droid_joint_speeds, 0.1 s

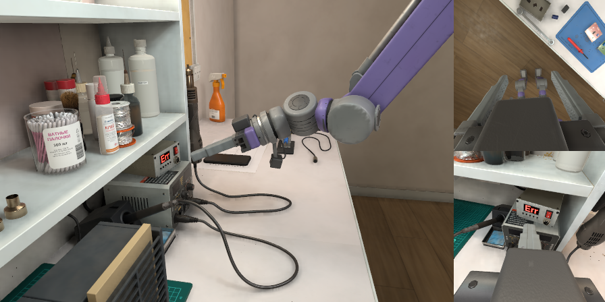R joints 65 32 144 61 34 -60, 322 -732 908, 74 -55 -38, -59 -80 0, 0. L joints -23 13 94 -3 82 23, 440 -15 998, 0 0 -100, 0 -100 0, 80. Torso joints 280. Camera 639 -109 1169, -50 -80 -34, -84 54 -2

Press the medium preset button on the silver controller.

[-0.14, 0.25, -0.09, -0.11, -0.12, 0.13, 1.00, 0.00, -0.01, 0.00, 0.00, 0.00, 0.00, 0.00, 0.000]
